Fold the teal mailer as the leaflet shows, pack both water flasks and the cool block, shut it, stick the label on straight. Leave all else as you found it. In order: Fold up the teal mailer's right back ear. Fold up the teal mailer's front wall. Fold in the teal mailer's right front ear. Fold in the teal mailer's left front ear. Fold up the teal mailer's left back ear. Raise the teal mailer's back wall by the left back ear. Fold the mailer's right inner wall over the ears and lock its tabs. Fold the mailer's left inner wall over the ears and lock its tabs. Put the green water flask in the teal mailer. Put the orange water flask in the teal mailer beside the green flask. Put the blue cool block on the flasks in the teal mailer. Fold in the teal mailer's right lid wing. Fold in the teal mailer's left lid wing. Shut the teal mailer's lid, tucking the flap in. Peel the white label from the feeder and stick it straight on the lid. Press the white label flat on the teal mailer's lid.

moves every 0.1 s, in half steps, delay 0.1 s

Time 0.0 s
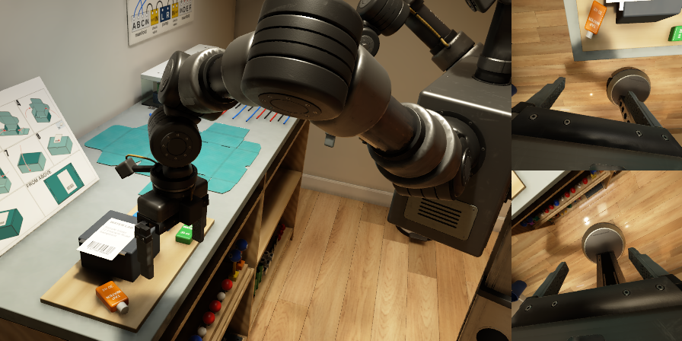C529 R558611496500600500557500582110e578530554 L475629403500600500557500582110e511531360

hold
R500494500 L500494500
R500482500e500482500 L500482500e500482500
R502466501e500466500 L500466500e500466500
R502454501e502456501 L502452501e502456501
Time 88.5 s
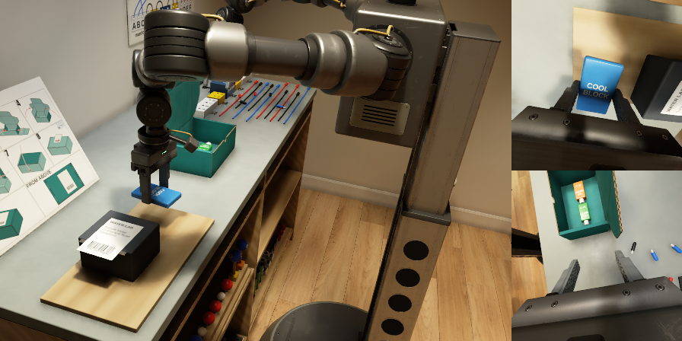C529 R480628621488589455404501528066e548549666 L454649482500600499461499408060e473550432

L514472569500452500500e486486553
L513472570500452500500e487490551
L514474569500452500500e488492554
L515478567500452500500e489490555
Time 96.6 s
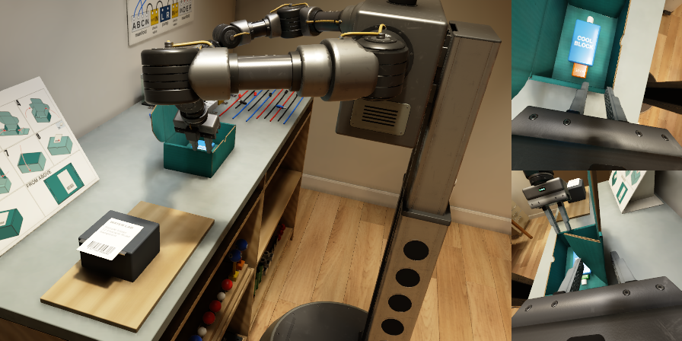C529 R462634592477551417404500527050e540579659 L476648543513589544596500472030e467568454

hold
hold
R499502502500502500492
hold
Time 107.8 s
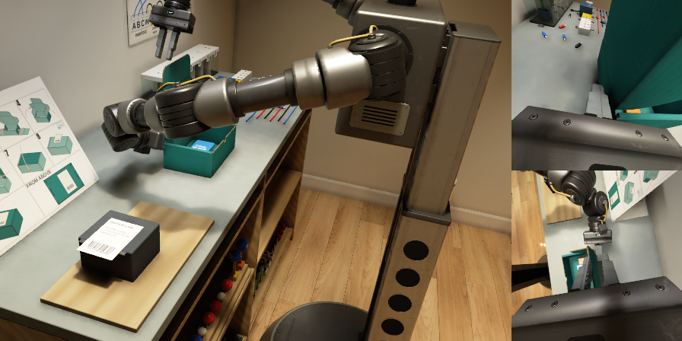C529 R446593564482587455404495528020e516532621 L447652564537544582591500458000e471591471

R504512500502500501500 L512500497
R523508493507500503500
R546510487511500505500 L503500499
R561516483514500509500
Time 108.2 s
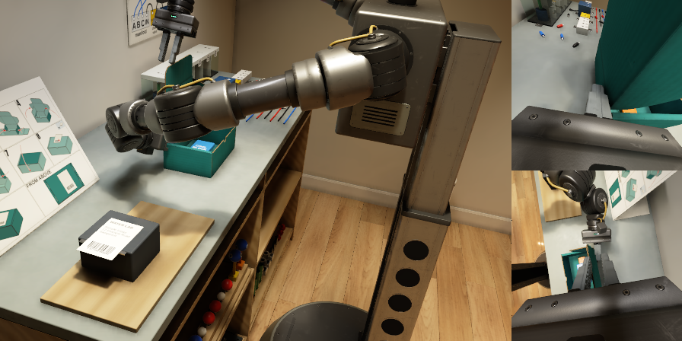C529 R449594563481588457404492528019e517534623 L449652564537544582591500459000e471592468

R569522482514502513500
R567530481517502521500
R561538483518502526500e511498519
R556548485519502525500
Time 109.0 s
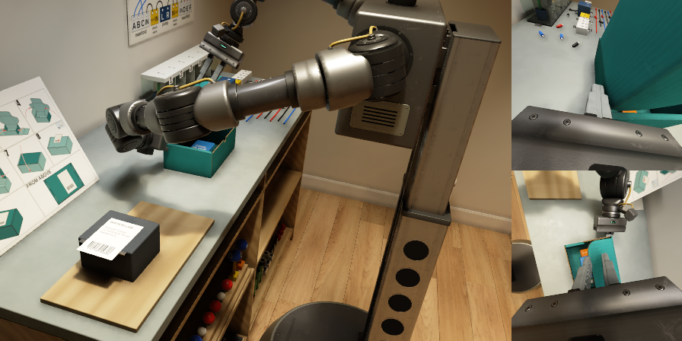C529 R475608555454586477412460526020e520534629 L449652564537544582591500458000e471592468

R528588491504502500500 L500500500
R528584493507502508500
R528574493511502519500e472540451
R525564494510502525500e474534443
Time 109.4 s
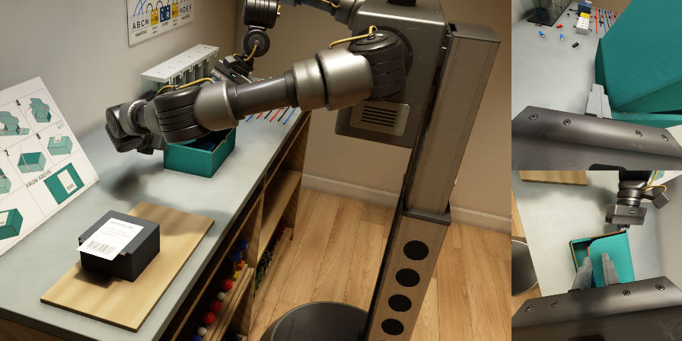C529 R481625553449584482415454525020e515545624 L449652564537544582591500458000e471592468

R518560495509500527500e474542439
R510558498509500524500e476534433
R505552498508500521500e480522426
R507546499504500515500e485522442
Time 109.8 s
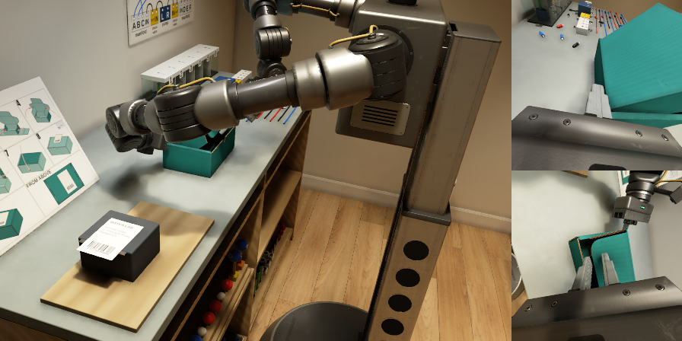C529 R485637552435575487425438522020e509552611 L449652564537544582591500458000e471592468

R510542498503500508500e488530459
R512542497
R515542496
R508526497
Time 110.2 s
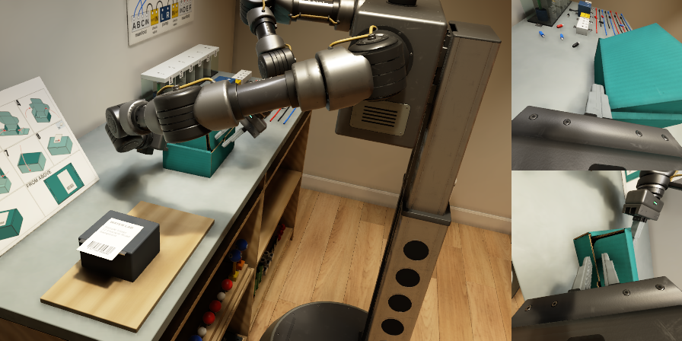C529 R487646551431571488428433521020e507558602 L449652563537544582591500458000e471592468

hold
hold
hold
R517474497496500489480e500456500
R534444494493500477500e504420511
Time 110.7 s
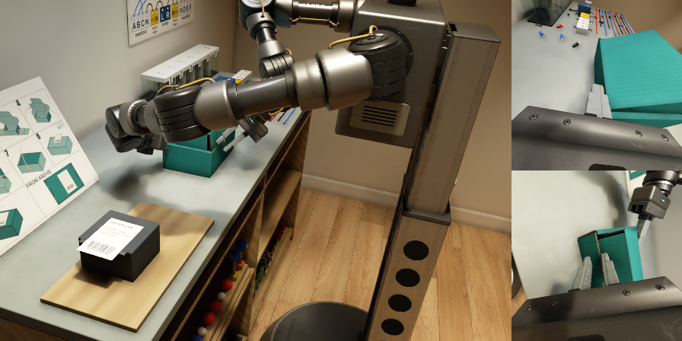C529 R488648551431571489428433521019e507561600 L449652563537544582591500458000e471592468

R526426501494502471500e516408550 L500498500500498500500
R508422515496502467500 L499496497
R491432524495502464500 L487492490
R479444530493502463500 L473482478
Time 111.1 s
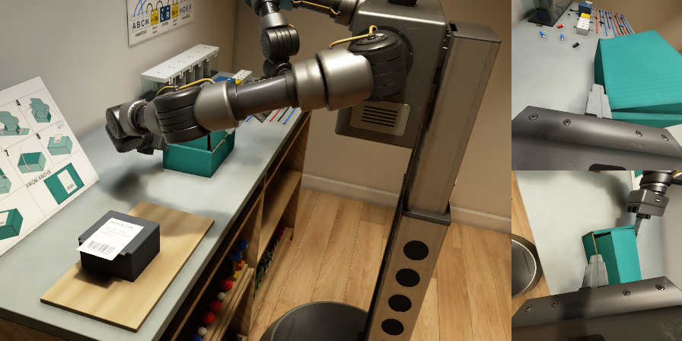C529 R493635552445582487418449524000e510544609 L449652563537544582591500459000e471592467

R464468534493502463500 L463470460
R456492537494500466500 L465460443500502500534
R464526534495500469500 L469454421500504504500
R480554528498502472500 L475454404499510511500
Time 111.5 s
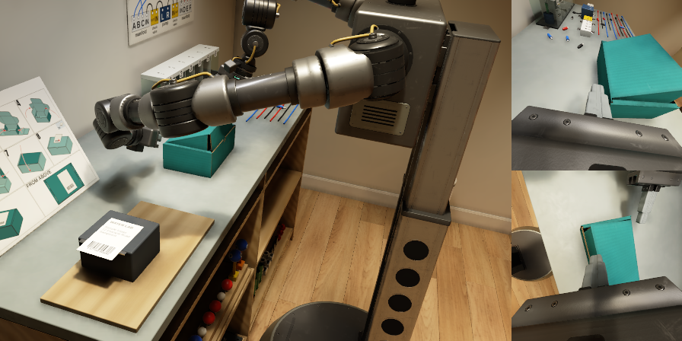C529 R486628559468593484408473527000e516540626 L443646556537544582591500459000e470587463

R496574522500502478500e493552506 L488458386497522525500
R503578517500500482500e492550498 L502462375496534536500
R506564512501500489500 L509468369497538543500e500404425
R504538506 L511472370497538543500e508406428
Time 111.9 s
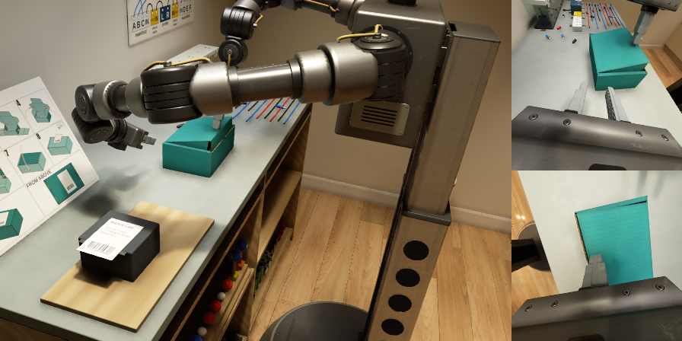C529 R484642564485597483404490528000e516550628 L440637532540552576583514446034e468573448

R502522501 L511476366495538542500
R502516501 L513484366496538540500
L510492367495536538500e523442447
R502498501 L509498365495536538500e525460443
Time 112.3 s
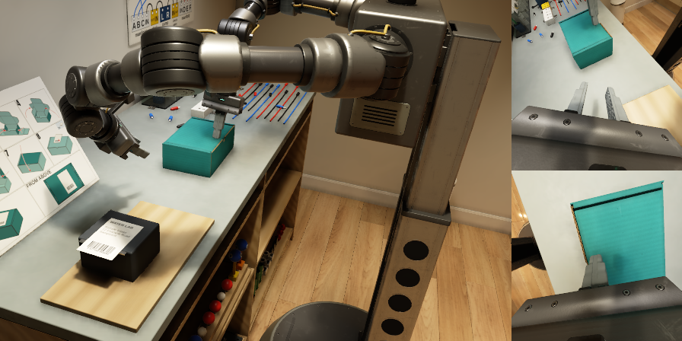C529 R484648564486598483404491528000e515554628 L442633505541566564558535427034e471555434

R499470506498500499500 L509500365495536538500e527476438
R495446520496500500500 L509500365495534538500e534482434
R489446552486500502500 L511502366495534538500e538492434
R483460583477500502500 L505502367495534538500e539500437
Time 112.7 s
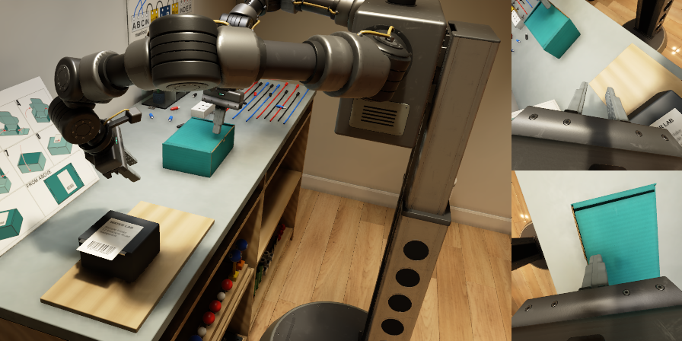C529 R484643566486597482404492528000e517551631 L444632476535578553527545415034e478549420

R477470604472498502500 L495508376495532533500e531506448
R476474606471498501500 L485514387495528529500e522510464
R474476605471498501500 L475522389496526527500
R477474600472500502500 L469524392496524527500
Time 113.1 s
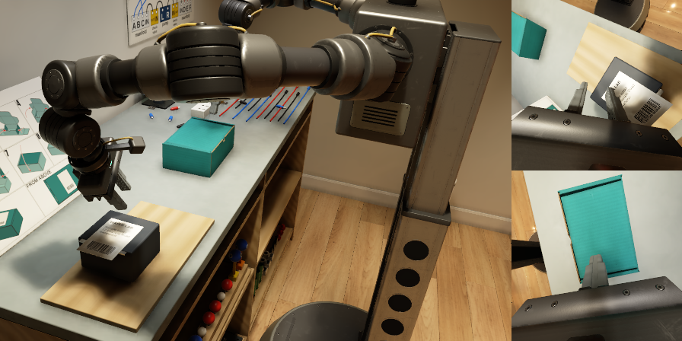C529 R480636583485593466404495528000e531551652 L444633452526585545500547412034e485550408

R477474600472500502500 L467524392496524527500e504514495
R479476596474500503500 L470522400497522525500e502522496
R489486561483500503500 L481514438498514514500
R496494522
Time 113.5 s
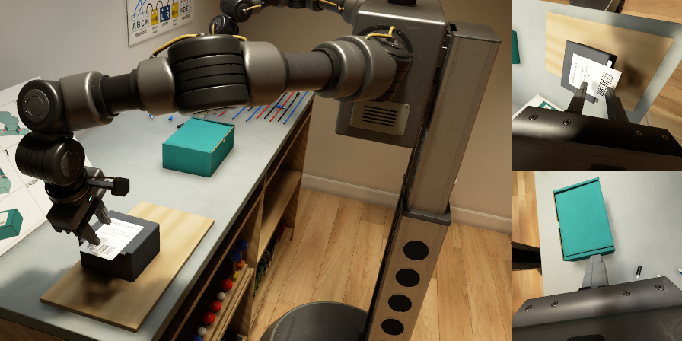C529 R474630607484583446404500528000e544554664 L437639427515591540473542414034e487553406

hold
R499500497
hold
hold
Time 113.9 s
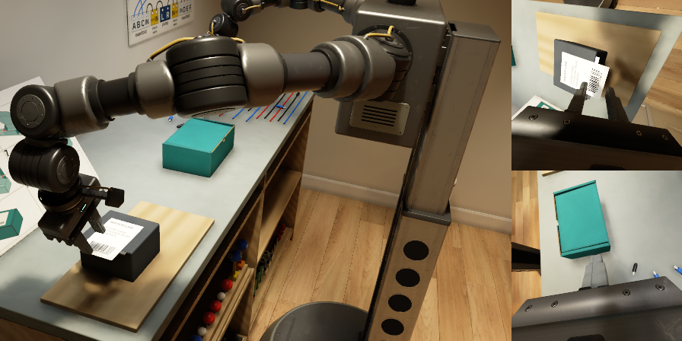C529 R474629610483581444404500528000e545554665 L436639424514591539470541414034e486553407

hold
hold
hold
R499500497
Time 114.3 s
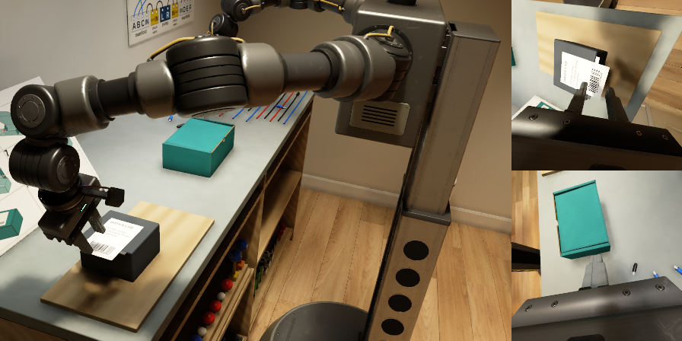C529 R474629610483581444404500528000e545554665 L436639424514591538470541414034e486553407

hold
hold
hold
L502522510499500502500
L504544520
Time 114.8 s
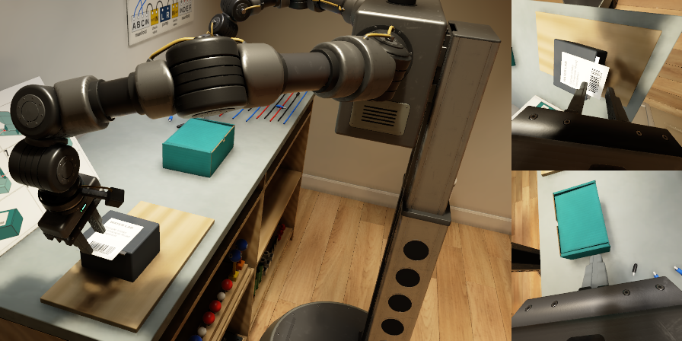C529 R473629610483581444404500528000e545554665 L436639424514591538470541414034e486553407

L505542518
L503526512e500522496
L504504506
L503486504
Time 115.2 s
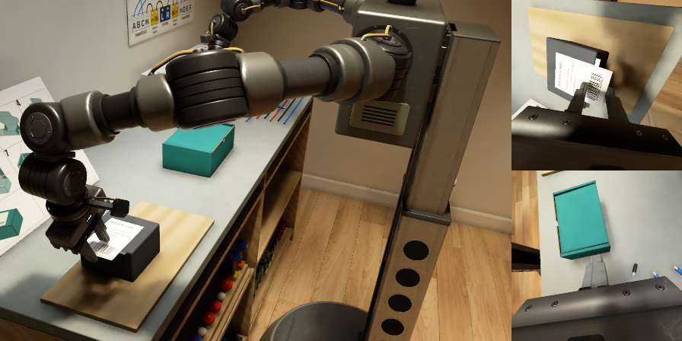C529 R473629609483581444404500528000e545554665 L437647428514591538470540414034e486558406

L502474505
L503472508
L504476511
L504482511
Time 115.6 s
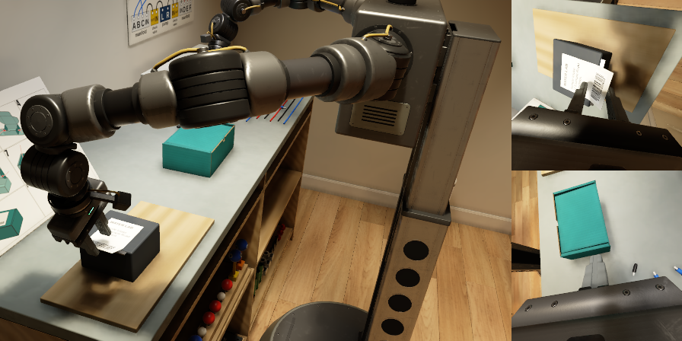C529 R474629610483581444404500528000e545554665 L437643429513591538470540414034e487556405

L505490509
hold
hold
L500500500502500501466
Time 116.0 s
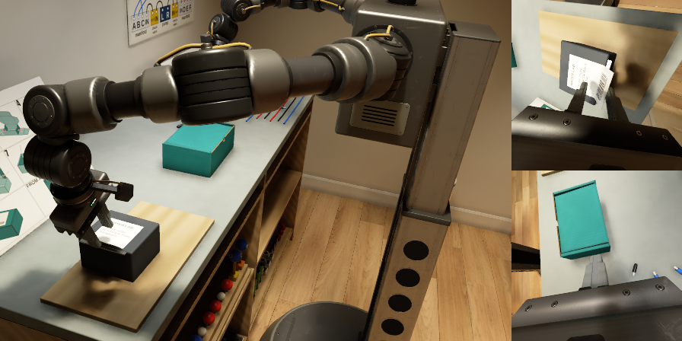C529 R474629610483581444404500528000e545554665 L438640431513592538470540414034e488555404

hold
L500500500500500500500
hold
hold
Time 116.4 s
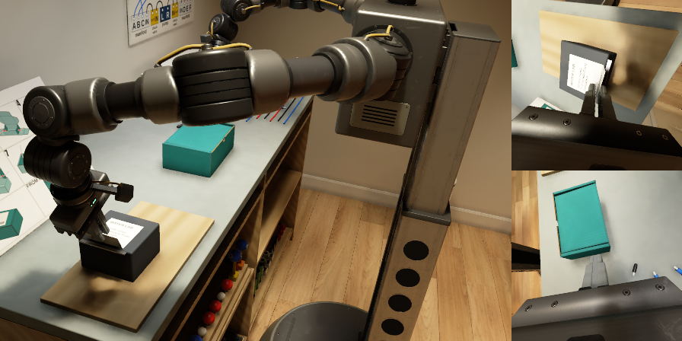C529 R474629609483581444404500528000e545554665 L438641430513591539470541414001e488555404

hold
L501496503
L503488504497500501500
L504474506489500504500
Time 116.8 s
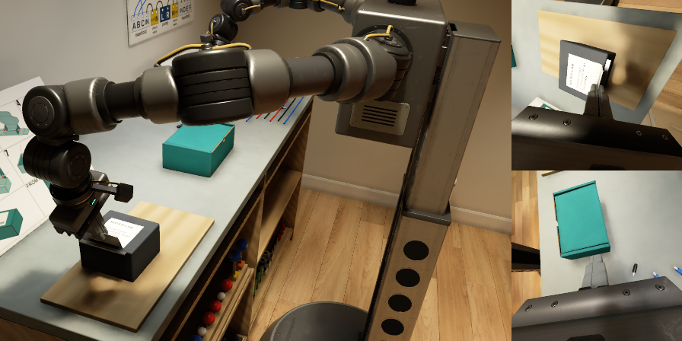C529 R473629609483581444404500528000e545554665 L438640430513592538470540414000e488555404

L505446513481500507500
L508420521473500509500
L511406532468500511500e513434500
L512406535468500511500e507426512
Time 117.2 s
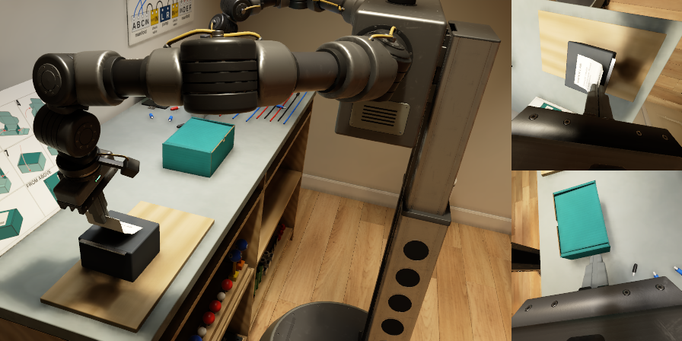C529 R473629609483581444404500528000e545554665 L439630433509596526468528409000e491549402

L509440524480500506500e502448514
L505476509
hold
hold
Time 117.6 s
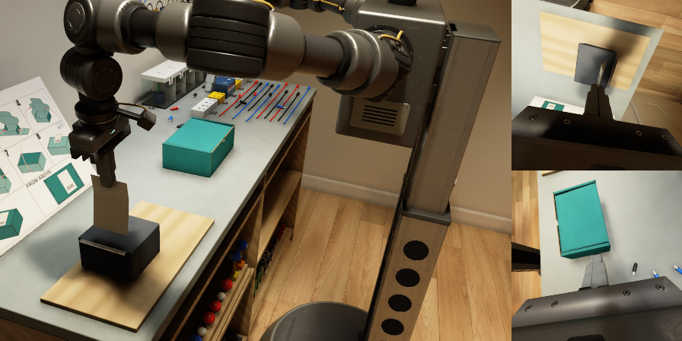C529 R474629610483581444404500528000e545554665 L441617438503599511467511406000e492538404

hold
hold
hold
hold
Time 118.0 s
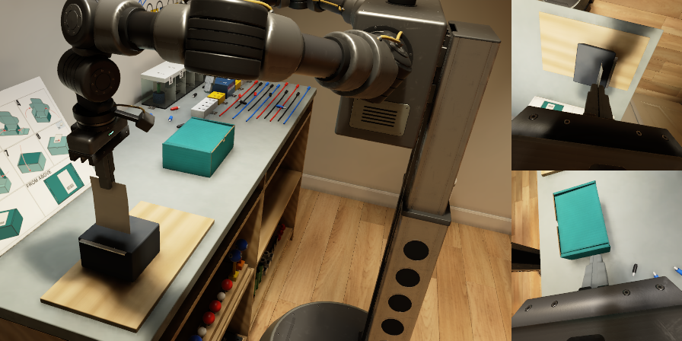C529 R473629609483581444404500528000e545554665 L440617437504599511467512406000e492538404

hold
hold
L498502499
hold
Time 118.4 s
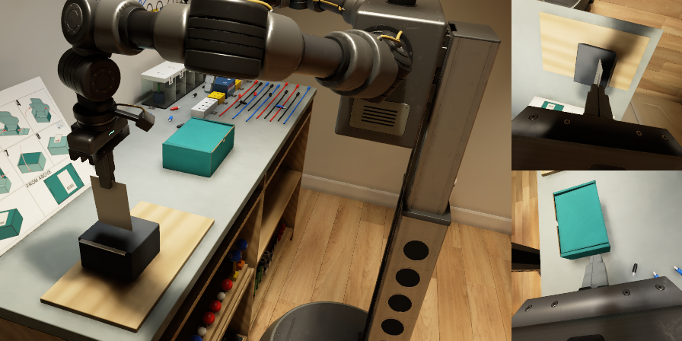C529 R473629609483581444404500528000e545554665 L440617437504599511467512406000e492538404

hold
hold
hold
L510502545502484501500
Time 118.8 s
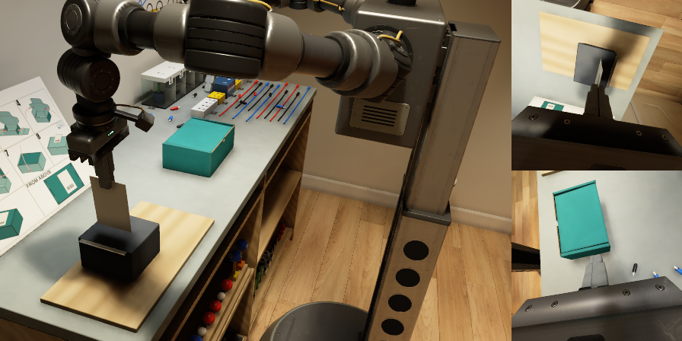C529 R474629610483581444404500528000e545554665 L440617437504599511467512406000e492538404

L518506588502468501500
L522506608502462501500
L522506608503462499500
L522506608503462499500e474494536
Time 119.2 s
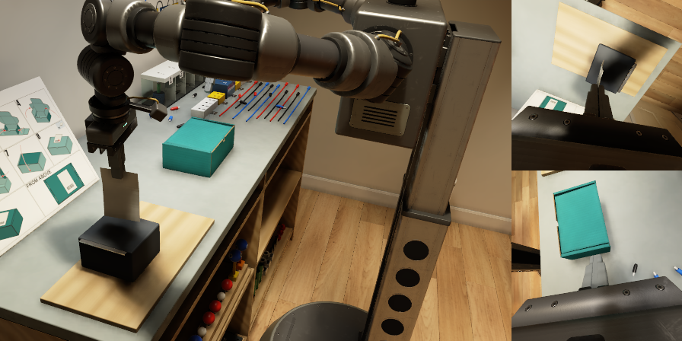C529 R474629609483581444404500528000e545554665 L443619452501599513485513402000e489539406

L522506608504462500500
L523504606506462501500
L521502605506462501500
L520502607506460501500
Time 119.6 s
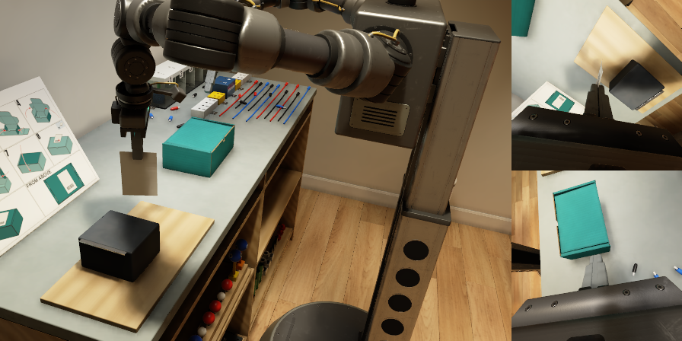C529 R473629610483581444404500528000e545554665 L448620475497599515512515402000e483539415

L522500608508460502500
L523500606508462502500e470494568
L523500606508462502500e470490577
L521500605509462504500e472494582
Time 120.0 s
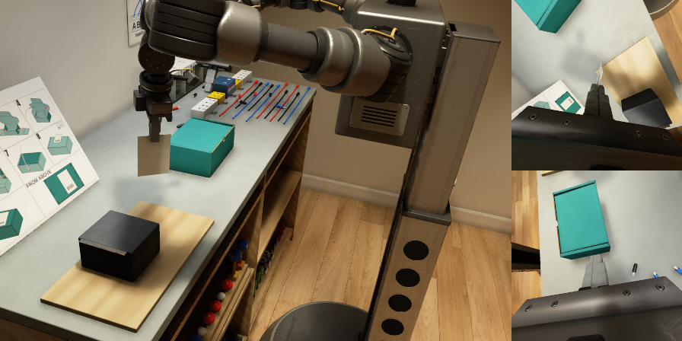C529 R473629610483581444404500528000e545554665 L452620498491598518539520410000e476539429

L522498608510462507500e475496590
L522500608510462507500e479496601
L521500605509462509500
L519498604509460509500
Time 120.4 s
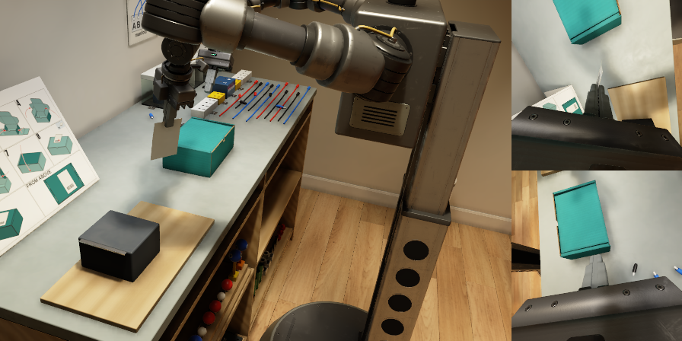C529 R474629610483581444404500528000e545554665 L456620521482596520562527426000e470537448

L520498602509460509500
L521498605509462509500e508488628
L520498607507464512500e524472640
L519498604507464514500e539470642
